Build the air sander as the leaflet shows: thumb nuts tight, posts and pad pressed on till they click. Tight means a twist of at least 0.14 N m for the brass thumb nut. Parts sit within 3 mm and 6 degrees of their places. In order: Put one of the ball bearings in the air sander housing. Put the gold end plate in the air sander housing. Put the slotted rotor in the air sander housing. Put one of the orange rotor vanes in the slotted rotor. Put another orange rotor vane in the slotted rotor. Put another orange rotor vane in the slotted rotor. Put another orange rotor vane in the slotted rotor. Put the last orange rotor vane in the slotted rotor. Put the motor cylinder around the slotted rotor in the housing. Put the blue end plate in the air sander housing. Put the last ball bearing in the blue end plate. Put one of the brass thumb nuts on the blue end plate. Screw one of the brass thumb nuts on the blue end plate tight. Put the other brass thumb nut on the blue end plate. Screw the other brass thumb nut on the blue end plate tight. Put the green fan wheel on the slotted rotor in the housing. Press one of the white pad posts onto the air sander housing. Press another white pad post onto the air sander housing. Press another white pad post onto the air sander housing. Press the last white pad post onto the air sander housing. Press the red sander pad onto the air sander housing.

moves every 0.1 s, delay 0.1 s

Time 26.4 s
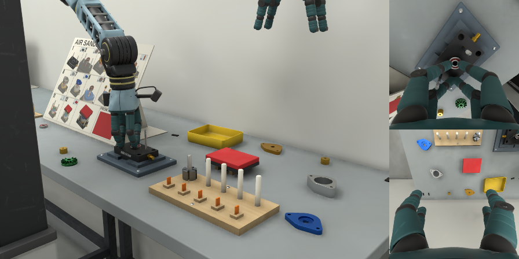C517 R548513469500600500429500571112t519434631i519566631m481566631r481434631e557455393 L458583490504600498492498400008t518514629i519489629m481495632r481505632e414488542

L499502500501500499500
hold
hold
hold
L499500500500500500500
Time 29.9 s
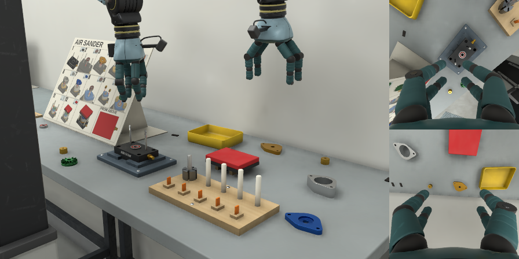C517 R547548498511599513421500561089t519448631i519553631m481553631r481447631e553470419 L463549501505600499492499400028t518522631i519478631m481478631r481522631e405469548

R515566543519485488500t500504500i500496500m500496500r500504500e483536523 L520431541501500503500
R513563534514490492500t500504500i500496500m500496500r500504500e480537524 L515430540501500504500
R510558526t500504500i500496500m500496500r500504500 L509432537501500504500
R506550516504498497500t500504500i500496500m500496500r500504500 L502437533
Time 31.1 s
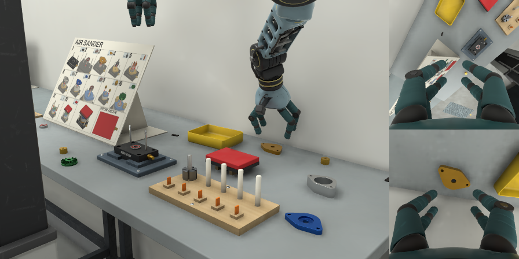C517 R553582514519593532413500550061t519464631i519540631m481540631r481460631e541489432 L466513525500600500492500400028t518522631i519478631m481478631r481522631e393453547

R500499498t500505500i500496500m500496500r500504500
Rt500505500i500495500m500495500r500505500
Rt500505500i500495500m500495500r500505500
Rt500505500i500495500m500495500r500505500
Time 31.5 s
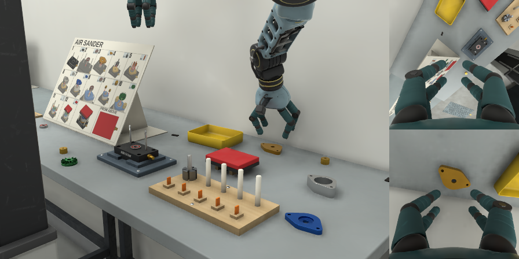C517 R553582514519593532413500550050t519470631i519536631m481536631r481464631e541489432 L466513525500600500492500400028t518522631i519478631m481478631r481522631e393453547

Rt500506500i500495500m500495500r500505500
Rt500506500i500495500m500495500r500505500 L501500498
Rt500506500i500495500m500495500r500505500
Rt500506500i500494500m500494500r500506500
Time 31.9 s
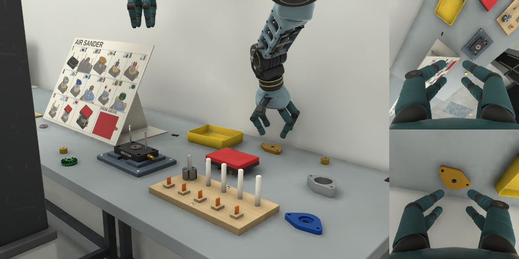C517 R553582514519593532413500550038t519477631i519530631m481530631r481470631e541489432 L466513525500600500492500400028t518522631i519478631m481478631r481522631e393453547

Rt500506500i500494500m500494500r500506500
Rt500506500i500494500m500494500r500506500
Rt500506500i500494500m500494500r500506500
Rt500506500i500494500m500494500r500506500
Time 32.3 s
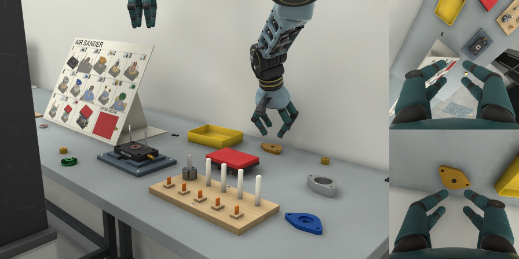C517 R553582514519593532413500550024t519484631i519524632m481524632r481476632e541489432 L466513525500600500492500400028t518522631i519478631m481478631r481522631e393453547

Rt500506500i500494500m500494500r500506500
Rt500506500i500494500m500494500r500506500
Rt500506500i500494500m500494500r500506500
Rt500506500i500494500m500494500r500506500
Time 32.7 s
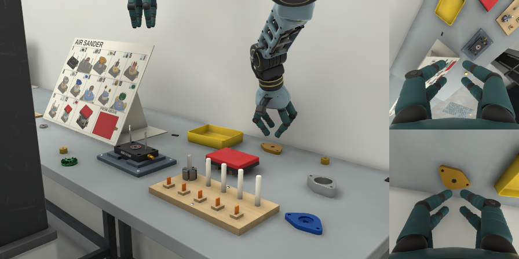C517 R553582514519593532413500550010t519491631i519517632m481517632r481483632e541489432 L466513525500600500492500400028t518522631i519478631m481478631r481522631e393453547

Rt500505500i500494500m500494500r500506500
Ri500494500m500494500r500506500
Ri500494500m500494500r500506500
Ri500494500m500494500r500506500
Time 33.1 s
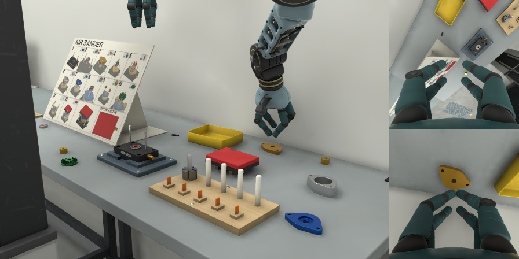C517 R553582514519593532413500550000t519496632i519511632m481510632r481490632e541489432 L466513525500600500492500400028t518522631i519478631m481478631r481522631e393453547

Ri500494499m500494499r500506499
R499501498t500507496i500488494m500489495r500511495
R499504498501500500500t500505497i500492496m500493497r500507497
R499506498t500503498i500495497m500496498r500504498
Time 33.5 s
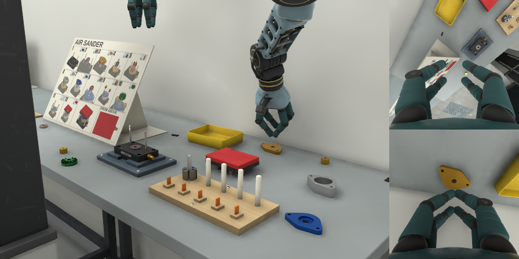C517 R553582514519593532413500550000t519496631i519508631m481506631r481494631e541489432 L466513525500600500492500400028t518522631i519478631m481478631r481522631e393453547

R499507498t500503499i500495498
R499507498
R500507498
R500507498t500503498i500495498
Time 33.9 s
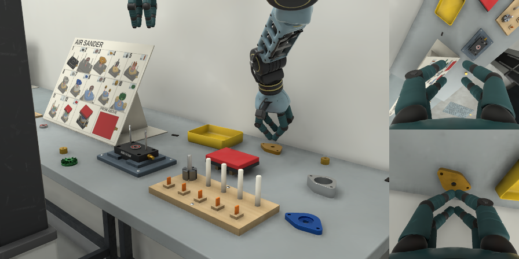C517 R553585514519593533413500550000t519496631i519508631m481506631r481494631e540491432 L466513525500600500492500400028t518522631i519478631m481478631r481522631e393453547

R500507499
R499507499
R499507499t500502499
R499506498m500497498r500503498
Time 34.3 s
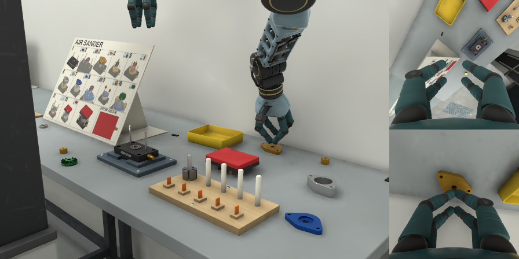C517 R553588514519593533413500550000t519495631i519508631m481506631r481494631e538493433 L466513525500600500492500400028t518522631i519478631m481478631r481522631e393453547

R500506498i500496498
R500506498
R500499498
hold
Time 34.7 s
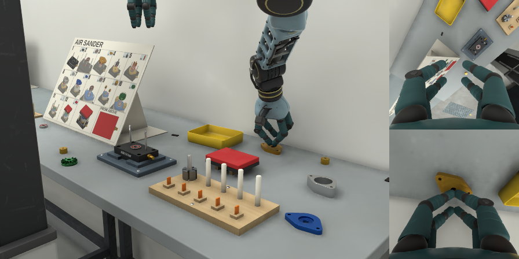C517 R552588514519593533413500550000t519495631i519508630m481507630r481493630e537493433 L466513525500600500492500400028t518522631i519478631m481478631r481522631e393453547

hold
hold
Rt500502499
hold
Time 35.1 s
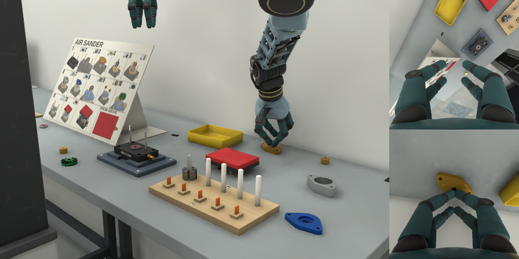C517 R553588514519593533413500550000t519495631i519508631m481507630r481493630e538493433 L466513525500600500492500400028t518522631i519478631m481478631r481522631e393453547

Rt500510495i500485493m500486493r500514493
R500500499t500520488i500470481m500471481r500529481
R500501497t500529478i500459464m500460465r500540465
R502501491t500532474i500456456m500457457r500543457
R503501484t500531475
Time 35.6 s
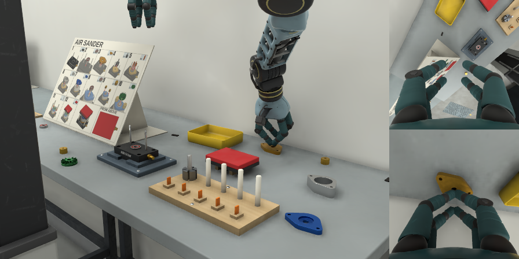C517 R553588514519593533413500550000t519497629i519506630m481505630r481495630e538493433 L466513525500600500492500400028t518522631i519478631m481478631r481522631e393453547

R505501479i500456457
R505500478t500528479i500458462m500460463r500540463
R505500477t500529478i500457460m500459461r500541461
R505500477t500530476i500456457m500458458r500542458
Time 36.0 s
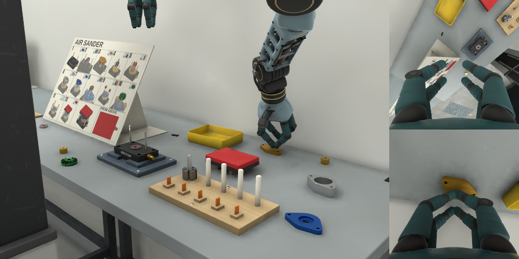C517 R554589508519592533413500550000t519498629i519507630m481505630r481496630e542492427 L466513525500600500492500400028t518522631i519478631m481478631r481522631e393453547

R505500477t500533475
R505500478
R506500478
R505499480i500455456
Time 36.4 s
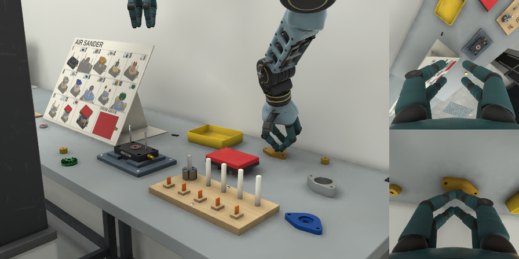C517 R556589501519592533413500550000t518499629i519507631m481504630r481496630e545491421 L466513525500600500492500400028t518522631i519478631m481478631r481522631e393453547

R504497485
R501492491
R500482496t500528478i500457461m500460463r500540463
R499476498t500530476i500455457m500458459r500542459e509484495
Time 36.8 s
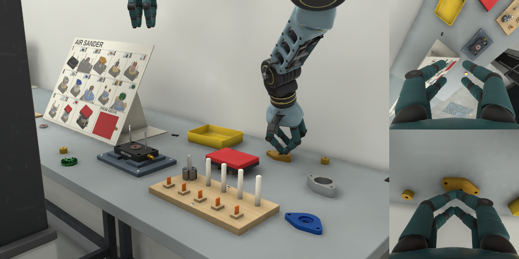C517 R557587497519593533413500550000t518499629i519507631m481504630r481496630e548489417 L466513525500600500492500400028t518522631i519478631m481478631r481522631e393453547

R499480500t500530475i500455456m500458458r500542458e506487498
hold
hold
hold
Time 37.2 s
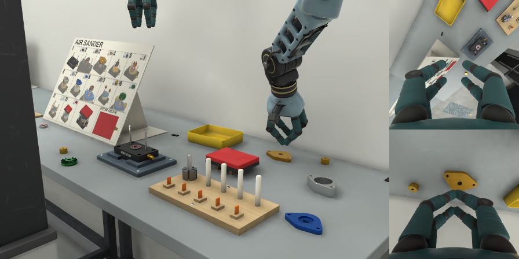C517 R557582497519593533413500550000t518499629i519507631m481504630r481496630e549486417 L466513525500600500492500400028t518522631i519478631m481478631r481522631e393453547

Rt500527478i500458461m500461463r500539463
Rt500522484i500464471m500467472r500533472
Rt500516489i500471479m500474480r500526480
Rt500511493i500479487m500482488r500518488
Rt500505497i500488493m500491494r500509494
Rt500498500i500499499m500501500r500499500
Rt500498500i500500499m500502500r500498500
hold
